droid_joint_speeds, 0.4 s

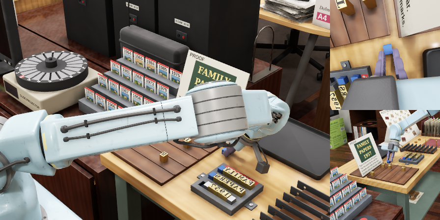R joints 46 77 54 78 -45 62 -107, 639 -96 11, 1 52 -85, 100 -1 0, 16. Torso joints 504. Base. Camera -195 -706 769, 60 61 -53, 71 -70 -1

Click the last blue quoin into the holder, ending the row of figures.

[0.03, -0.10, 0.02, 0.07, 0.02, 0.01, 0.03, 1.00, 0.000, 0.000, 0.000, 0.000]
